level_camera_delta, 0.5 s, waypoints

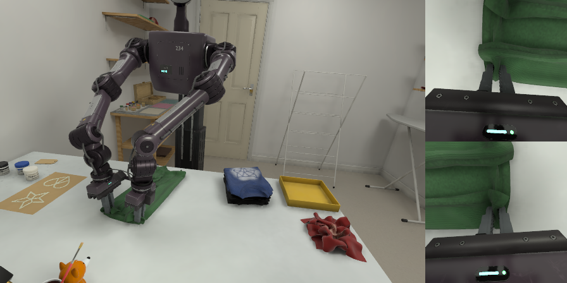R -341 531 668, 12 99 -3, -28 0 -96, 10. L -222 530 632, -11 99 3, 29 0 96, 11. Base. Camera 548, 2 34 94, 100 -7 0

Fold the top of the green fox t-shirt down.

R501502507500501500497 L503502506500500500496 B500500500
